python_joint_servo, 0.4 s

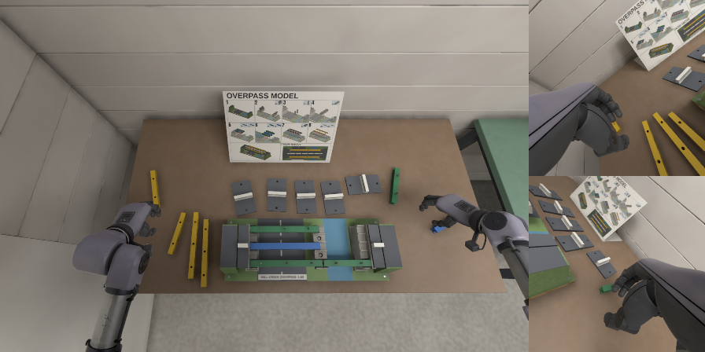R joints -13 54 83 84 -45 -48, 386 -550 141, 0 1 -100, 89 45 0, 38, tips 15 20 124, 23 73 125, 5 74 126, -11 40 66, -27 38 59. L joints -25 20 128 11 -65 13, 351 330 208, -1 0 -100, -100 0 1, 32, tips 15 -23 124, 23 -70 125, 5 -70 125, -11 -40 66, -27 -37 59. Torso joints 698. Base. Head 0 69. Camera 216 0 935, 36 0 -93, 0 -100 0
right.servo_j([-0.218, 0.949, 1.447, 1.469, -0.781, -0.840])
right.gripper.move(0.038)
right.move_thumb(0.015, 0.020, 0.124)
right.move_index(0.023, 0.073, 0.125)
right.move_middle(0.005, 0.074, 0.126)
right.move_ring(-0.011, 0.040, 0.066)
right.move_little(-0.027, 0.038, 0.059)
left.servo_j([-0.434, 0.356, 2.230, 0.188, -1.135, 0.235])
left.gripper.move(0.032)
left.move_thumb(0.015, -0.023, 0.124)
left.move_index(0.023, -0.070, 0.125)
left.move_middle(0.005, -0.070, 0.125)
left.move_ring(-0.011, -0.040, 0.066)
left.move_little(-0.027, -0.037, 0.059)
torso.move(0.698)
base.move(0.000, 0.000, 0.000)
head.move(-0.002, 1.200)

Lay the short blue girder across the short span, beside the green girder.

right.servo_j([-0.160, 0.916, 1.380, 1.463, -0.830, -0.906])
right.move_index(0.023, 0.074, 0.126)
right.move_middle(0.005, 0.074, 0.125)
left.servo_j([-0.434, 0.358, 2.229, 0.191, -1.135, 0.236])
left.move_thumb(0.015, -0.022, 0.124)
left.move_ring(-0.012, -0.040, 0.066)
left.move_little(-0.027, -0.038, 0.059)
head.move(-0.004, 1.200)
